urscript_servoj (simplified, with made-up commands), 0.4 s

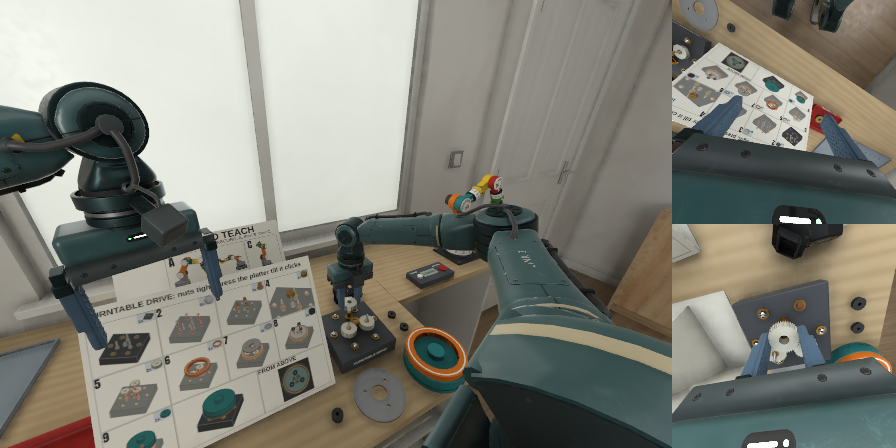R joints 97 69 -111 87 94 -75 -147, 463 -445 109, 0 0 -100, -28 -96 0, 38. L joints 111 2 -82 78 -71 102 -100, 412 -65 356, 0 0 -100, 0 100 0, 110. Torso joints 388. Base. Camera 98 -62 571, 68 -62 -40, -67 -74 0
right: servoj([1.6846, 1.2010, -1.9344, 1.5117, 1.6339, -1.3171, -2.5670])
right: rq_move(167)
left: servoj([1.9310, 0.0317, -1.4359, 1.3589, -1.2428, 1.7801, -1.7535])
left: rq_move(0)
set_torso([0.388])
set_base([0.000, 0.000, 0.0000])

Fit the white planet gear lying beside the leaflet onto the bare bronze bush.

right: servoj([1.6610, 1.1948, -1.9372, 1.5037, 1.6295, -1.2914, -2.5683])
right: rq_move(185)
set_base([0.000, 0.000, -0.0001])
